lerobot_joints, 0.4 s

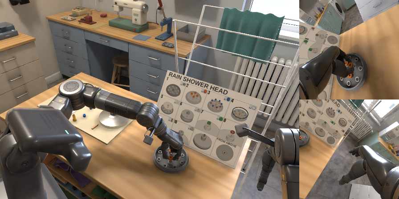R joints 109 49 -58 88 -100 97 -158, 557 -277 255, 0 0 -100, 97 24 0, 96, tips 15 -12 123, 21 106 124, 4 106 125, -13 107 122, -28 104 102. L joints 111 32 -99 97 90 -50 15, 542 29 42, 0 0 -100, -62 79 0, 7, tips 15 -30 124, 16 -60 126, 6 -44 70, -10 -41 62, -22 -40 56. Torso joints 189. Base. Camera 61 -323 748, 57 58 -58, 73 -68 3
{"right_j1.pos": 109.4, "right_j2.pos": 48.8, "right_j3.pos": -57.7, "right_j4.pos": 87.6, "right_j5.pos": -100.4, "right_j6.pos": 96.8, "right_j7.pos": -157.6, "right_grip.pos": 100, "right_thumb_x.pos": 14.9, "right_thumb_y.pos": -12.0, "right_thumb_z.pos": 123.1, "right_index_x.pos": 21.1, "right_index_y.pos": 105.6, "right_index_z.pos": 124.2, "right_middle_x.pos": 4.0, "right_middle_y.pos": 106.3, "right_middle_z.pos": 125.3, "right_ring_x.pos": -12.5, "right_ring_y.pos": 106.7, "right_ring_z.pos": 121.6, "right_little_x.pos": -28.1, "right_little_y.pos": 104.4, "right_little_z.pos": 102.2, "left_j1.pos": 110.5, "left_j2.pos": 32.5, "left_j3.pos": -99.2, "left_j4.pos": 97.3, "left_j5.pos": 90.3, "left_j6.pos": -50.0, "left_j7.pos": 15.4, "left_grip.pos": 7, "left_thumb_x.pos": 15.3, "left_thumb_y.pos": -30.3, "left_thumb_z.pos": 124.2, "left_index_x.pos": 15.9, "left_index_y.pos": -60.2, "left_index_z.pos": 125.6, "left_middle_x.pos": 6.4, "left_middle_y.pos": -43.6, "left_middle_z.pos": 69.6, "left_ring_x.pos": -10.0, "left_ring_y.pos": -40.6, "left_ring_z.pos": 62.4, "left_little_x.pos": -21.7, "left_little_y.pos": -40.3, "left_little_z.pos": 56.3, "t1.pos": 189.5, "forward.pos": 0.0, "left.pos": 0.0, "turn_left.pos": 0.0}

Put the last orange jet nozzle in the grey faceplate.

{"right_j1.pos": 109.4, "right_j2.pos": 48.8, "right_j3.pos": -57.7, "right_j4.pos": 87.6, "right_j5.pos": -100.4, "right_j6.pos": 96.8, "right_j7.pos": -157.5, "right_grip.pos": 100, "right_thumb_x.pos": 14.9, "right_thumb_y.pos": -12.0, "right_thumb_z.pos": 123.1, "right_index_x.pos": 21.1, "right_index_y.pos": 105.6, "right_index_z.pos": 124.3, "right_middle_x.pos": 3.9, "right_middle_y.pos": 106.3, "right_middle_z.pos": 125.3, "right_ring_x.pos": -12.6, "right_ring_y.pos": 106.7, "right_ring_z.pos": 121.6, "right_little_x.pos": -28.2, "right_little_y.pos": 104.3, "right_little_z.pos": 102.2, "left_j1.pos": 109.0, "left_j2.pos": 32.4, "left_j3.pos": -99.6, "left_j4.pos": 97.2, "left_j5.pos": 88.9, "left_j6.pos": -48.9, "left_j7.pos": 15.2, "left_grip.pos": 0, "left_thumb_x.pos": 15.9, "left_thumb_y.pos": -34.3, "left_thumb_z.pos": 123.2, "left_index_x.pos": 16.4, "left_index_y.pos": -56.0, "left_index_z.pos": 124.2, "left_middle_x.pos": 6.3, "left_middle_y.pos": -43.4, "left_middle_z.pos": 70.1, "left_ring_x.pos": -10.0, "left_ring_y.pos": -40.4, "left_ring_z.pos": 62.4, "left_little_x.pos": -21.3, "left_little_y.pos": -40.1, "left_little_z.pos": 56.7, "t1.pos": 189.4, "forward.pos": -0.1, "left.pos": -0.1, "turn_left.pos": 0.0}
